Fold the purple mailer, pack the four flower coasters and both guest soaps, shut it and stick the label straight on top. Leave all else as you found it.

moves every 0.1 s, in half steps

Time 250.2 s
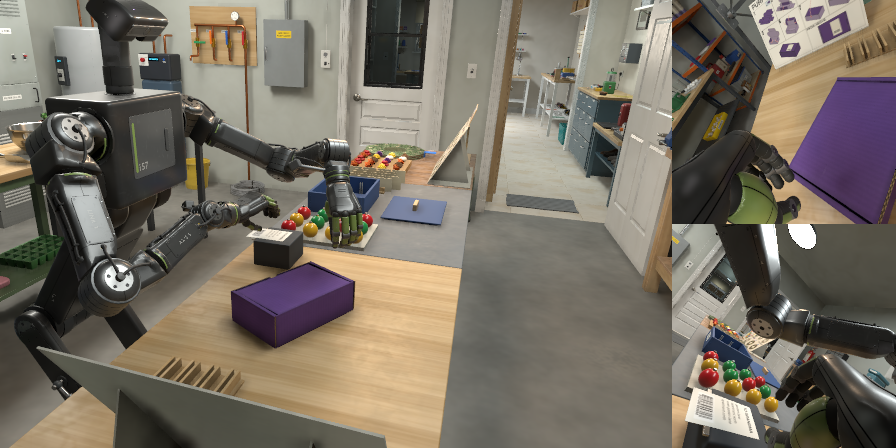C520 R452619575537570561540429558031t515524625i521569626m504570625r488570622l472573609e397614462 L503616536500600499475501597015t515469624i521438625m504438625r487437621l472435609e463591622

R429540532531458479500
R425560523533458480500
R436558513527466486500
R465532504514482492500
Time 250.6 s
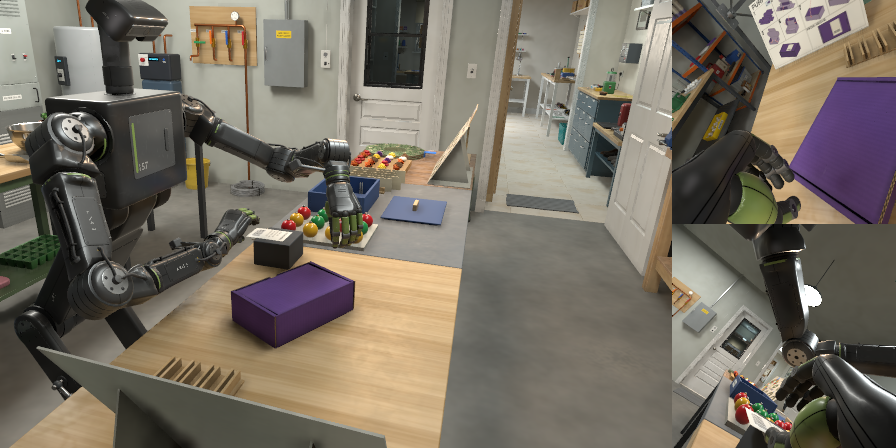C520 R438629580525551582515414549031t515524625i521569626m504570625r488570622l472573609e394615461 L503616536500600499475501597015t515469624i521438625m504438625r487437621l472435609e463591622

hold
R497500501
hold
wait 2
R497500498
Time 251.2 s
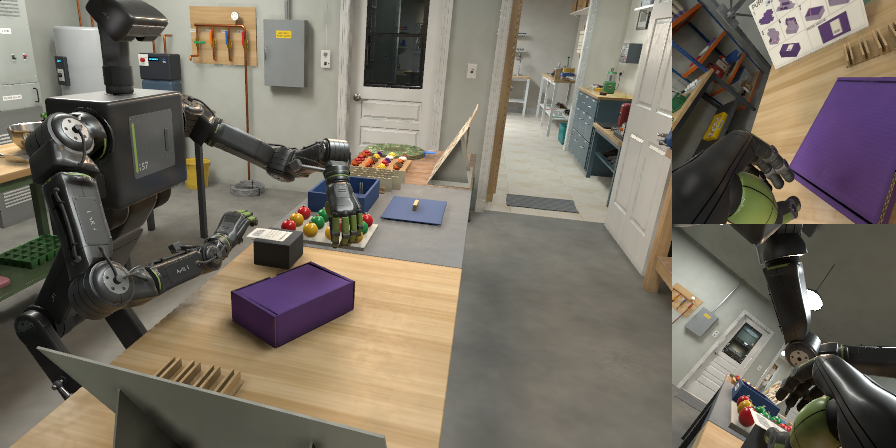C520 R438630580525551583514414549031t515524625i521569626m504570625r488570622l472573609e394615461 L503616536500600499475501597015t515469624i521438625m504438625r487437621l472435609e463591622

hold
hold
hold
R504524516505498499500t500503500i500498500m500499500r500498500l500498500
R513546533512498496500t500508498i500496499m500498499r500497500l500497500
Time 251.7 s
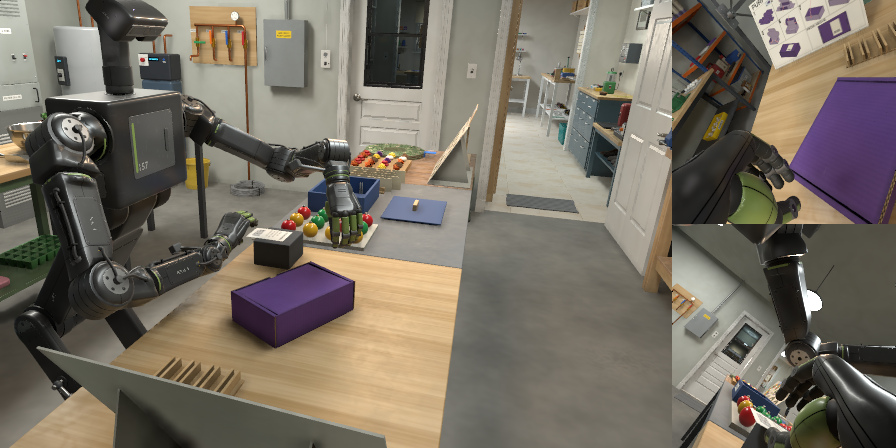C520 R438632581524549583514413547030t515524625i521569626m504569625r488570622l472572609e394616463 L503616536500600499475501597015t515469624i521438625m504438625r487437621l472435609e463591622

R514536543509500496500t500503499i500498499l500497500
R513514545505500499500t501507498i500496499m500497499r500497500l500497500
R511504544t500499500i500500501m500500501
R509500538t500505499i500497500m500499500r500499500
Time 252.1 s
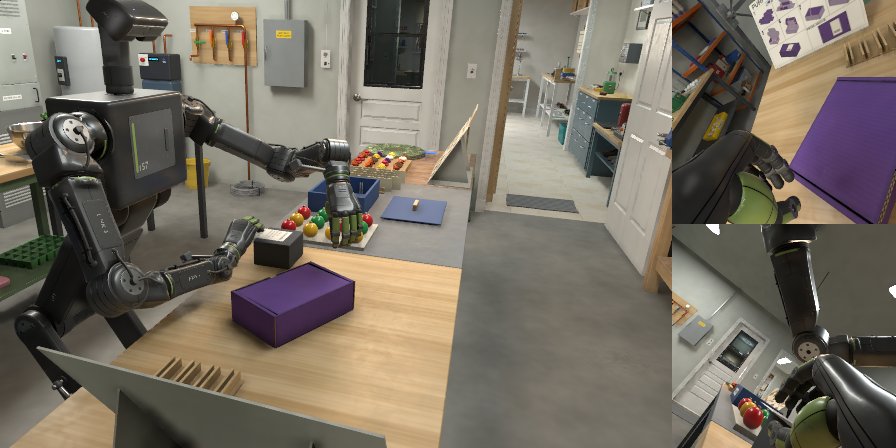C520 R441637590525544586512410543021t515530623i521565625m504567624r488567622l472569609e396621474 L503616536500600499475501597015t515469624i521438625m504438625r487437621l472435609e463591622

R505498522t501510498i500495499m500498500
Rt500496501i499500500m500501500
Rt500500501i500499500m500498500
R497498498t499497502i500498501m500496500r500494500l500495500
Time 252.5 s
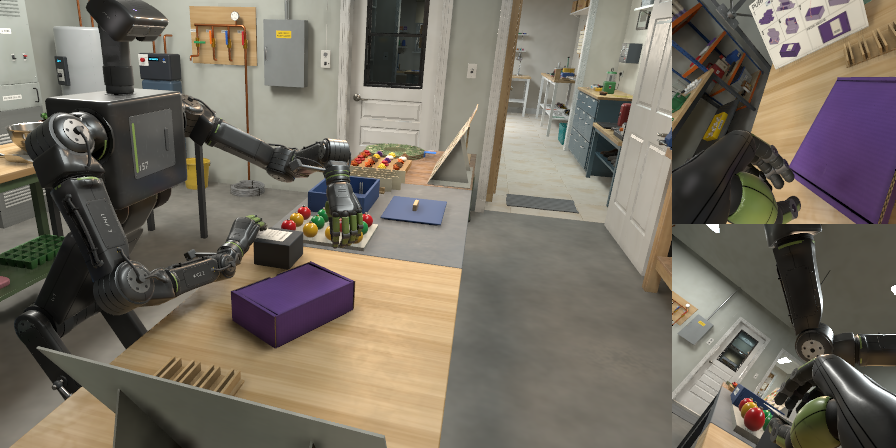C520 R443637594525545586512411543019t516532623i521564625m504567625r488566622l472568609e397621476 L503616536500600499475501597015t515469624i521438625m504438625r487437621l472435609e463591622

Rm500496500
Rt500502501i500496501m500496501r500494500l500495500
Rt500503500i500495500m500496500r500494500l500495500
Rt500504500i500494500m500495500r500494500l500495500
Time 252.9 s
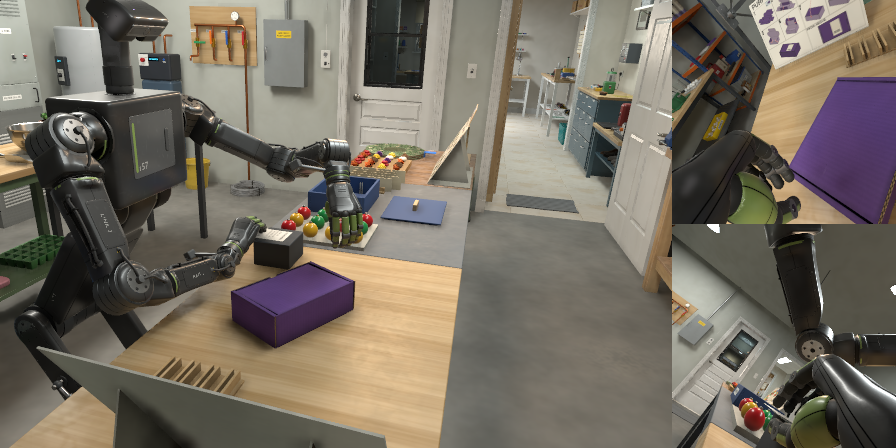C520 R443637594525545586512411543012t515534624i521559626m504561626r488559622l472562609e397621476 L503616536500600499475501597015t515469624i521438625m504438625r487437621l472435609e463591622

Rt500504500i500493500m500495500r500494500l500495500
Rt500504500i500494500m500495500r500494500l500495500
Rt500504500i500495499m500495500l500495500
Rt500504500i500499499m500495500l500495500
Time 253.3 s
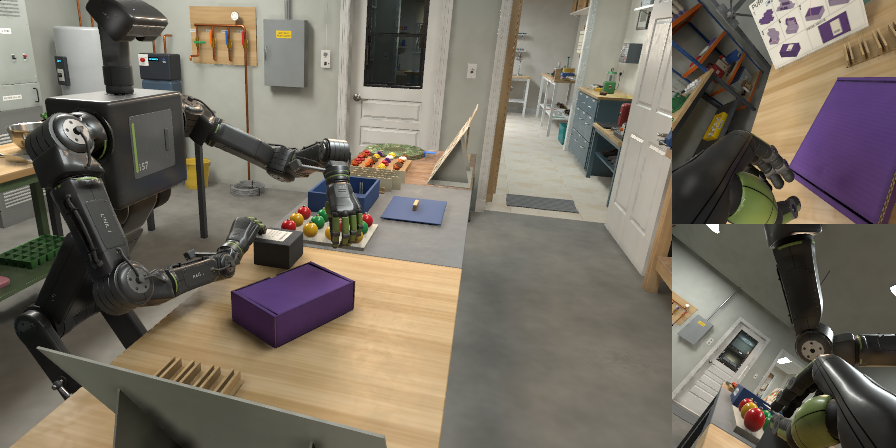C520 R443637594525545586512410543002t515538624i521554626m504556625r487553622l472557609e397621476 L503616536500600499475501597015t515469624i521438625m504438625r487437621l472435609e463591622

Rt500501500i500497499m500499500r500498499l500495500
Rt500506498i499493498m500499499r500497499l500495500
Rt501512495i499490497m500498498r501496498
Rt502517493i499488495m500496497
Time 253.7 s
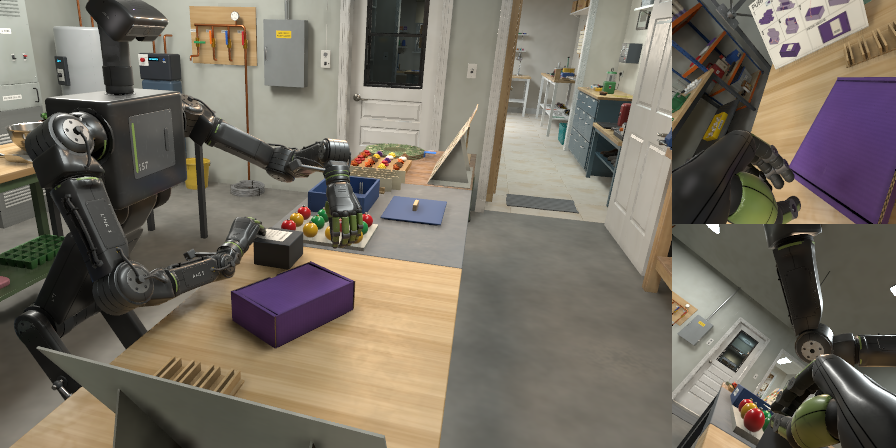C520 R442637594525544586512410543000t515539624i521552626m504554625r487553623l472551609e397621476 L503616536500600499475501597015t515469624i521438625m504438625r487437621l472435609e463591622

Rr501495498
hold
Ri498488496m500497499
Rt501514495
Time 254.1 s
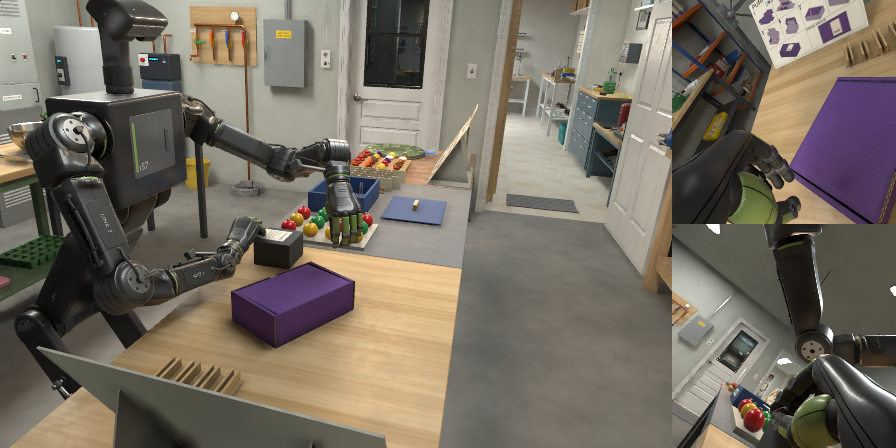C520 R443637594525544586512410543000t515541623i521552626m504553624r487553622l472549609e397621476 L503616536500600499475501597015t515469624i521438625m504438625r487437621l472435609e463591622

R498498499
R498482499
R499464497
R499440497t502516494i500490496
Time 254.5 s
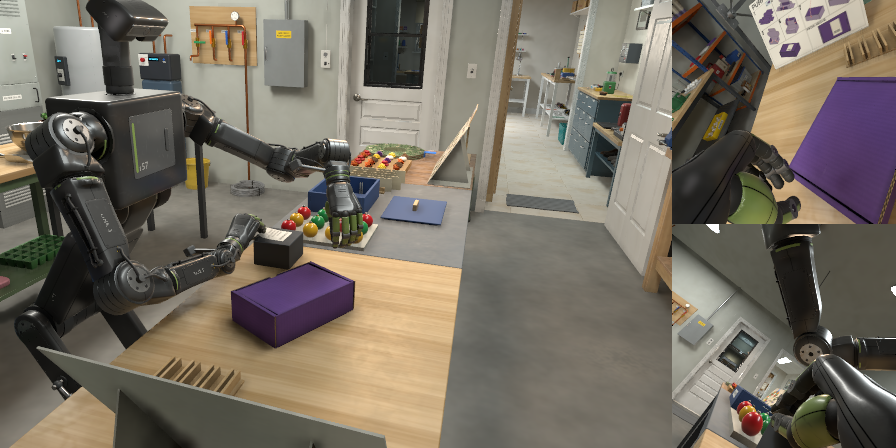C520 R443633594525545586512411543000t515540624i520551626m504552624r488550622l472549609e398620475 L504616536500600499475501597015t515469624i521438625m504438625r487437621l472435609e463591622

R498428496
R501424487500502500500
R505430473500506500500
R516450447501510498500t502517493m501500500r500498499
